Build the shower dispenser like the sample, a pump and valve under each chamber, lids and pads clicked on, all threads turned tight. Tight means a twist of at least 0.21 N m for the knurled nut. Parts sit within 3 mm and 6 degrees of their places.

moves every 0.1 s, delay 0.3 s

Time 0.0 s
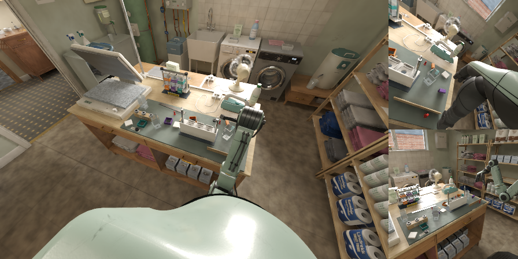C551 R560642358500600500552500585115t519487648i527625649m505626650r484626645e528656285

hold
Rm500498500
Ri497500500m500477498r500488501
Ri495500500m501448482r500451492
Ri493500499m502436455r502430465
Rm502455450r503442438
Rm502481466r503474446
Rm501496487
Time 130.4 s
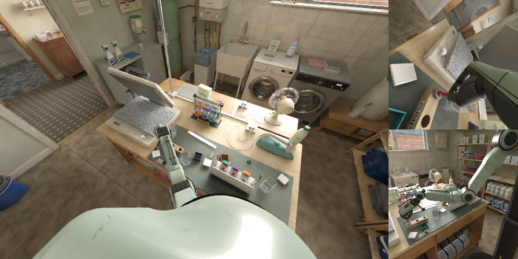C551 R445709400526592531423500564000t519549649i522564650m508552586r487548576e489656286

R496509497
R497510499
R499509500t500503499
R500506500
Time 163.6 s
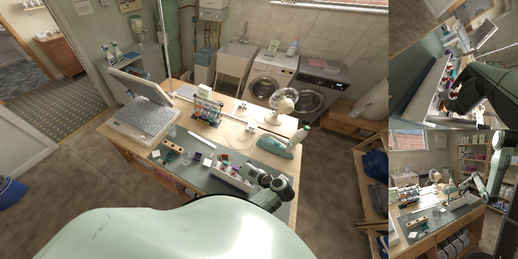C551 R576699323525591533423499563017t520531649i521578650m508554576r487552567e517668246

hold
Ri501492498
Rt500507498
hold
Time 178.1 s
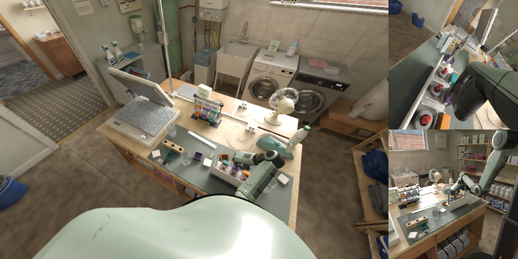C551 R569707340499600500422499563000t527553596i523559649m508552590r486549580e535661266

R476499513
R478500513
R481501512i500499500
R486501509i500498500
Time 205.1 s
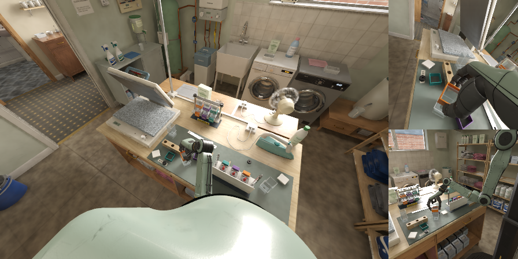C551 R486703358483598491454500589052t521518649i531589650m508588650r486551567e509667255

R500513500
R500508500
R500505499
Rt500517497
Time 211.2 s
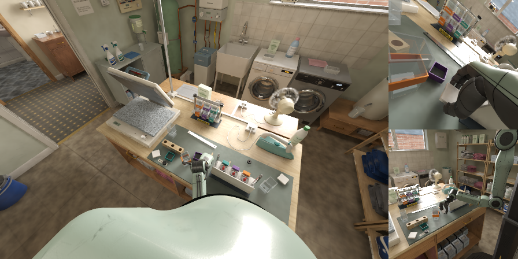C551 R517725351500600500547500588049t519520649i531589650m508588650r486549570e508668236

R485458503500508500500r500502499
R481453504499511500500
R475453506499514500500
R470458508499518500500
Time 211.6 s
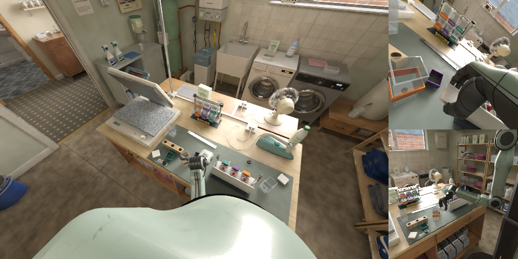C551 R514711351500600501553500585049t519520649i531589650m508588650r486550568e508668239

R464471509499521500500
R460485509499523500500
R464494508499521500500
R471498507499517500500
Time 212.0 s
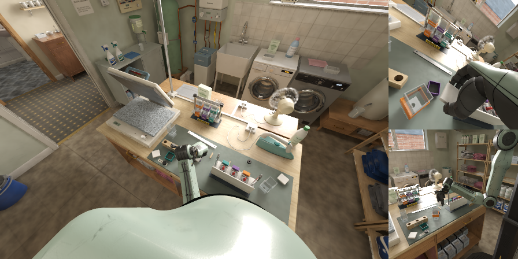C551 R504694354500600501569499573049t519520649i531589650m508588650r486552567e505668250

R480503504499511501500
R489507502500506501500
R496505501
R499501500
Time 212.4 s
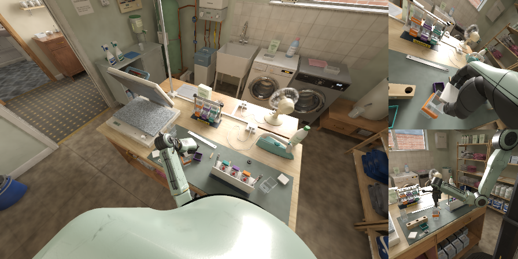C551 R489690357501600500588499548049t519520649i531589650m508588650r486552567e497665265

hold
hold
hold
R500504500501499505500
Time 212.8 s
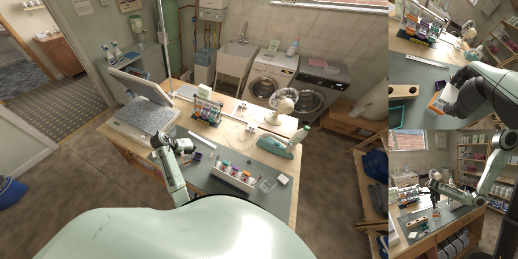C551 R486692357500600500590500543049t519520649i531589650m508588650r486552567e495664267

R500508500502499509500
R501509500503499509500
R501508500503499507500
R501507500501500504500
R501505500
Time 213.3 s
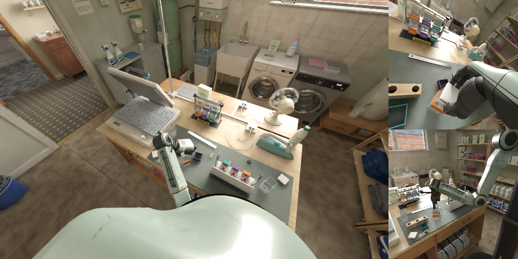C551 R486693358493600502590505544049t519520649i531589650m508588650r486552567e497665265

R502503499
R504502498500500499500
R503501499499500497500
R500501500498500494500
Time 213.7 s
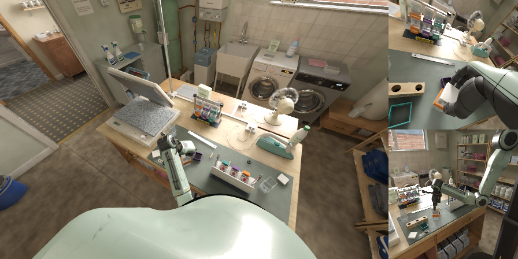C551 R486697358486599504589511545049t519520649i531589650m508588650r486552567e499666263

R497502501498500492500
R496502501498500492500
R497503501498500495500
R498503501499500497500
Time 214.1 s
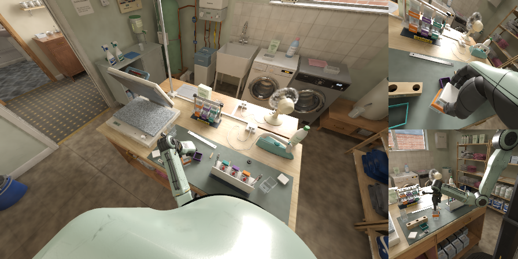C551 R486697357493600502589506545049t519520649i531589650m508588650r486552567e497665264

R500502500
R500502499
R500503500
hold
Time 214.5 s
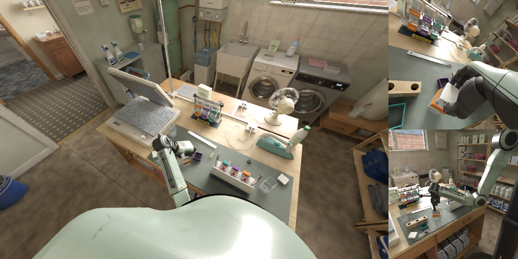C551 R486698358500600500590500545049t519520649i531589650m508588650r486552567e496665266

hold
R500505500
R500508500
R499512499
R499514500
R499516500
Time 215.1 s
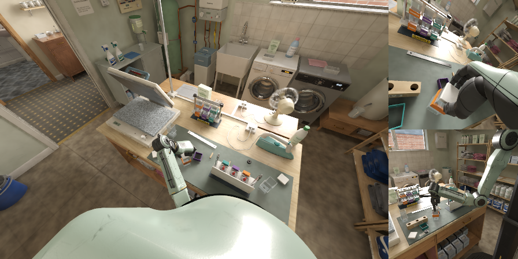C551 R486699358500600500590500544049t519520649i531589650m508589650r486552567e496665266

R499518500
R499519500
R498518499
R498512499
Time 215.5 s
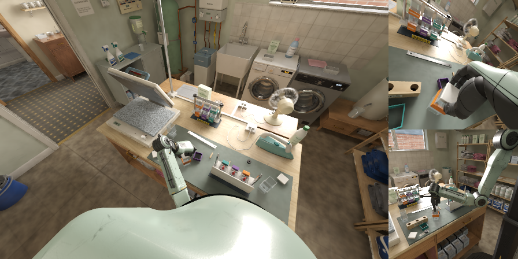C551 R486699359500600501590500544049t519521648i531589650m508589649r486552567e496665267

R498505499
R498499500
R498494500
R500490499
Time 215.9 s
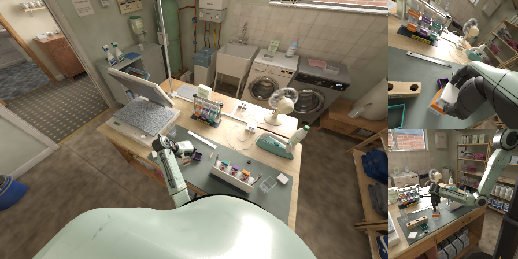C551 R486699359500600501590500544049t519520648i531588650m508588649r486552567e495665266

R501490499
R501494499
R500497500
hold
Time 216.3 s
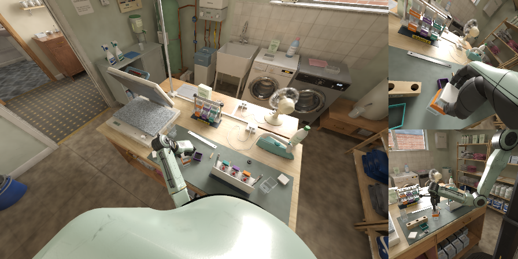C551 R486697357500600500590500545049t519520649i531588650m508588649r486552567e496664266

hold
hold
hold
hold
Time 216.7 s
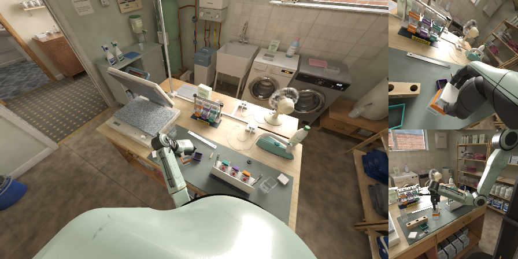C551 R486695357500600500589500545049t519520649i531588650m508588649r486552567e495664266

hold
R508493501500499500500t504545485i498477494m499477492
R516485501500498500500t503539489i498481496m500480494
R525481502500496500500t503535491i498483496m500482495
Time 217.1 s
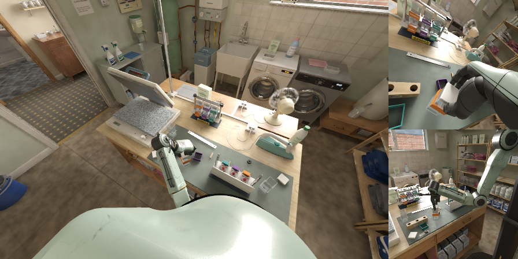C551 R486695358500600500590500545049t519520649i531588650m508588649r486552567e495664266

R533480504500495500500t503532492i498484497m499483495
R542481507500494500500t502530493i498485497m499484495
R549483509500493500500t502528494i499486498m499485496
R553484510500492499500t502527495
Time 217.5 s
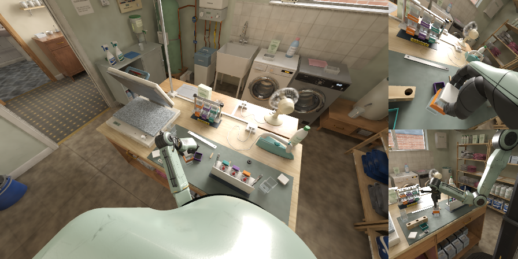C551 R494689358500600500587500549050t519520649i531589650m509589650r486552567e499665266

R555483510500492499500i499487498m499486496
R556482509501492499500t502526495
R555482506501492499500m500487496
R555483502501492499500t502526495i499488497
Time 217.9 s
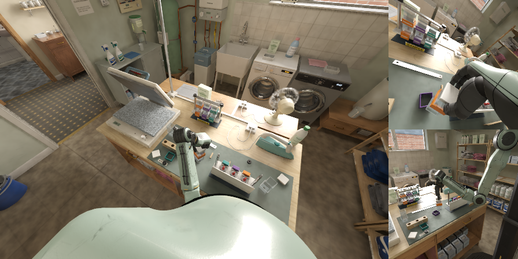C551 R516682362500600499581501558050t519519649i531588650m508588650r486552567e505665267

R556483498501492499500
R555485490500491499500
R553487482500491499500
R549490472501491500500
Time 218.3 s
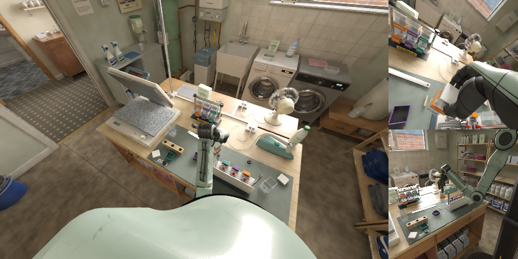C551 R540674365500600500573500568050t519519649i531588650m509588650r486552567e513664270

R544491464501491500500
R536492456500492499500
R529493451500493499500
R521495452500494499500t502525495i499489498
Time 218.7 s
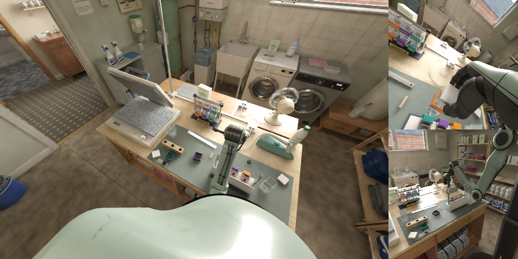C551 R563669355500600500563500578050t519519649i531588650m509588650r486552567e520664266

R515496455499495500500
R510500462499496500500
R506505471499497500500
R503509480499498500500
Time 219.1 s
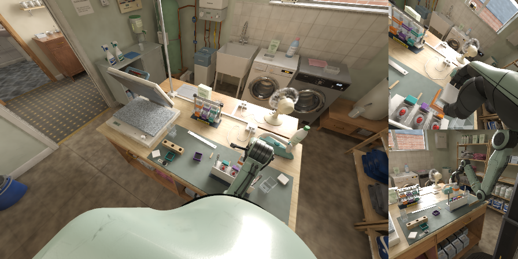C551 R574666337501600501555498584050t519519649i531588650m509588650r486552567e521666258

R501510488
R500506495
R500502499
hold
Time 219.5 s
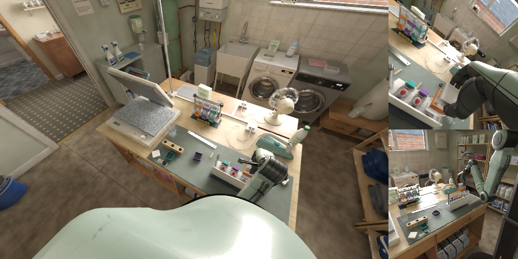C551 R578669323501600501550499587050t519519649i531588650m509588650r486552567e518668250

hold
hold
R499504500500499499500
R499509501501499498500
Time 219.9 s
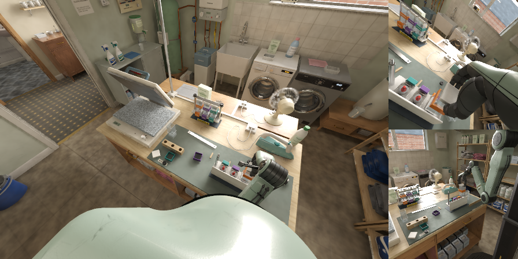C551 R578670322501600501550499587050t519519649i531588650m509588650r486552567e517668249

R500512501
R500512500
R500512499
R500512500
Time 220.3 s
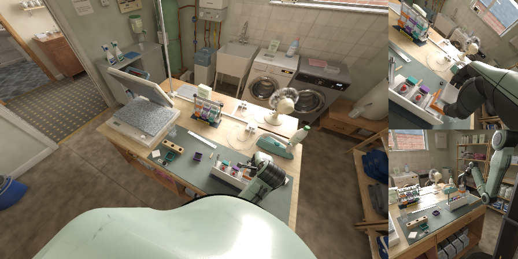C551 R578673323502600501549498587050t519519649i531588650m509588650r486552567e515668247

R500510500
R500509500
R500507500
R500506500
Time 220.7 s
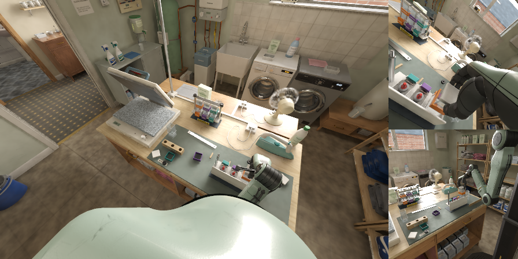C551 R578678323502600501549498587050t519519649i531588650m509588650r486552567e512668245

R500504500
R500502500
hold
R500501500
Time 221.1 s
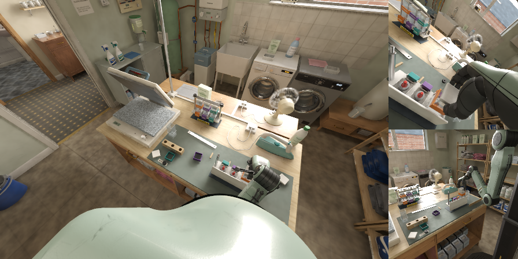C551 R578681323502600501549498587050t519519649i531588650m509588650r486552567e511668244

Rt503525496m499487496
hold
Rt502519497i499492499m499490497
Rt501507499i500497499m500497499
R500500500t499500500i500501500m501500500
Rt500499500m500501500
Ri500501500
Rt500499500i500501500m500501500
R499498500t500498500i500503500m500503500
R497490502t500494500i500507500m500509500r500498504
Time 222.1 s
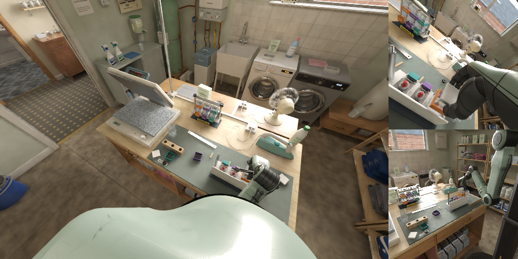C551 R578681323502600501549498587055t519517649i531590650m508590650r486552567e511668243

R494482505t500493500i500510500m500511500r500497507
R485481511500499501500t500492500i499511500m500511500r500497508
R474484517501498502500t501492500i499510500m500509500r500499507
R464492525501497503500t501496500r500499505
R457500530501496504500i500503500r500500503
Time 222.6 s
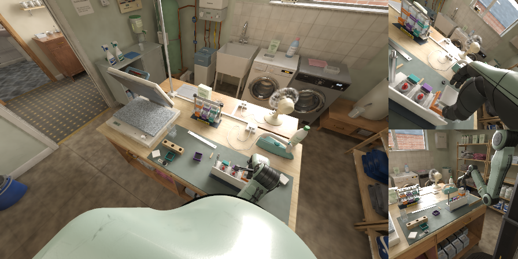C551 R576676324502600502549497587070t519510649i531599650m509600650r487549572e513668246

R453505532501496504500r500500502
R452506533502496504500
R452505534502496504500
R453506533502496504500
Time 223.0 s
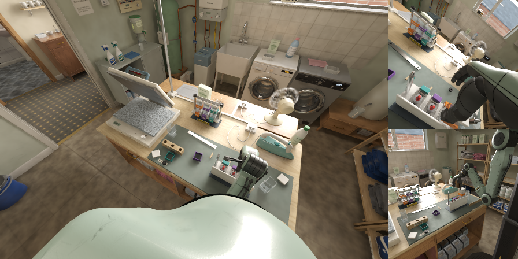C551 R559674336498600503545499589083t520505649i531607650m509607650r487548579e512668248

R454515532502496504500
R457524530502496504500
R463534526502497504500
R469543522501498504500
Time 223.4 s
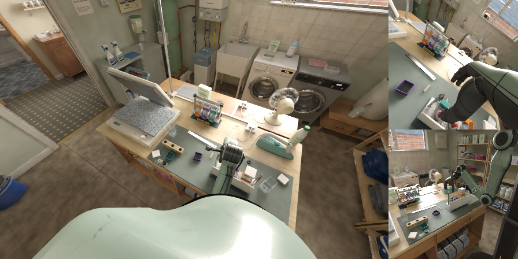C551 R537677350493600504540499592083t520505649i531607650m509607650r486549579e511668251

R472548519501498503500
R474549518502498502500
R476547516502498502500
R478543515502498502500
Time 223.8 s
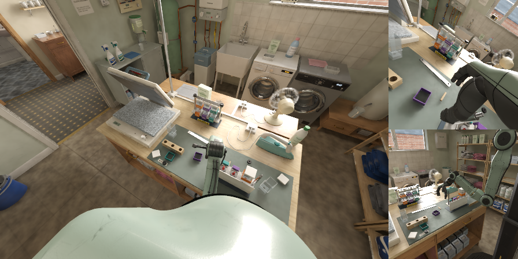C551 R521693361488599504536500593083t520505649i531607650m509607650r486549579e509668250

R483537512501498502500
R488530509501499502500
R493522505
R496516502
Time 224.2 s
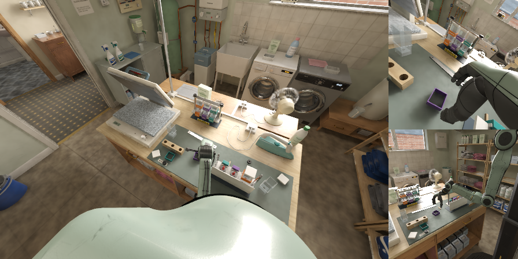C551 R510712368485599505533500594083t520505649i531607650m509607650r486549579e508668251

R499508501
hold
R501500500
hold
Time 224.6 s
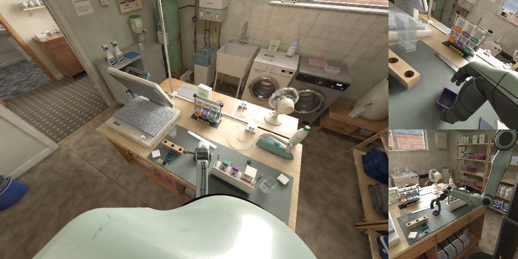C551 R507720370484599506532500595083t520505649i531607650m509607650r486549579e508668251

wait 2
R500506500t500504500i500496500m500496500
R501512499500501500500t500506500i500495500m500495500
R501514499i500495500m500495500
R500513499t500505500i500495500m500495500
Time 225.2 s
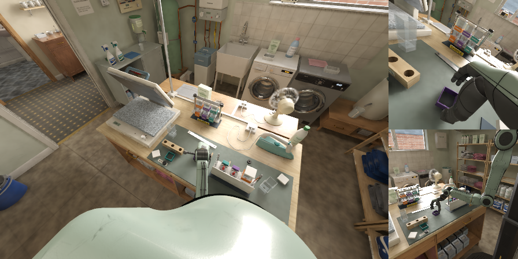C551 R507721370484598506533500595083t520505649i531607650m509607650r486549579e508668251

R500510500t500504500i500495500m500495500
R500507500t500504500i500495500m500495500
Rt500504500i500495500m500495500
R500501500t500504500i500495500m500495500
